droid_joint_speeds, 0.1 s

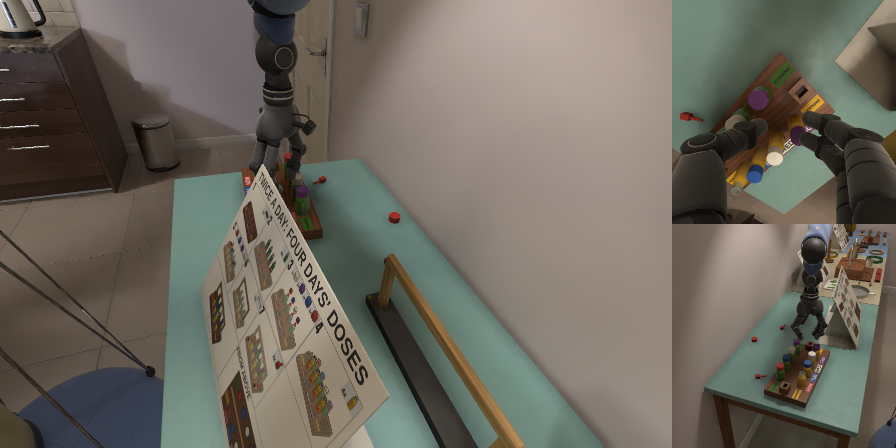R joints 99 30 -112 114 -70 0 -27, 667 -91 143, 0 1 -100, -94 -33 0, 44, tips 0 -34 176, 15 33 178, -15 32 178. Torso joints 756. Camera 337 -680 543, 51 59 -62, 79 -62 6

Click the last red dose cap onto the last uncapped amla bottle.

[-0.07, 0.13, 0.09, -0.42, -0.09, 0.10, 0.78, 0.71, 0.000, 0.000, 0.000, 0.000, 0.000, 0.000, 0.000, 0.000, 0.000, -0.004]
